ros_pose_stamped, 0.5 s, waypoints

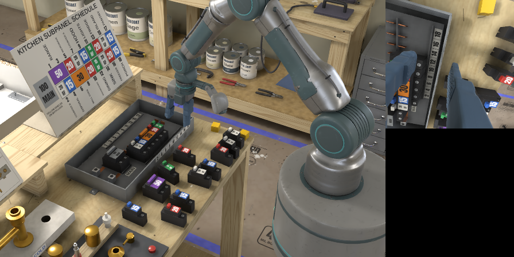R 576 -130 970, 1 0 -100, -100 5 -1, 57. Base. Camera -151 1102 2065, 39 -68 -62, -87 -49 0
pose: {position: {x: 0.5763, y: -0.1303, z: 0.9704}, orientation: {x: -0.689, y: 0.725, z: -0.006, w: 0.005}}
gripper: {position: 0.0569}
base: {forward: 0.0000, left: 0.0000, turn_left: 0.000}

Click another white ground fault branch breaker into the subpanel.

pose: {position: {x: 0.3992, y: -0.1716, z: 0.9484}, orientation: {x: -0.652, y: 0.759, z: -0.003, w: 0.000}}
base: {forward: 0.0000, left: 0.0001, turn_left: 0.000}
